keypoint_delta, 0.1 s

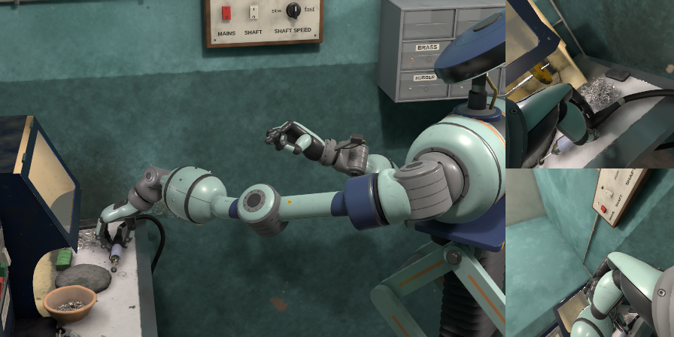R 33 709 1788, -82 -2 -58, -51 -46 73, 0, tips 21 44 80, 17 47 124, 6 43 74, -10 40 66. L -344 999 1845, -8 100 5, 100 8 -2, 21, tips 14 -26 124, 21 -63 126, 4 -61 125, -12 -61 121. Camera 1015, 0 40 92, 100 1 0

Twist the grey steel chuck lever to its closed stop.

R500500500t500500500i500501500m500500500r500500500 L500495500505501500496500500t500501500i500499500m500499500r500499500
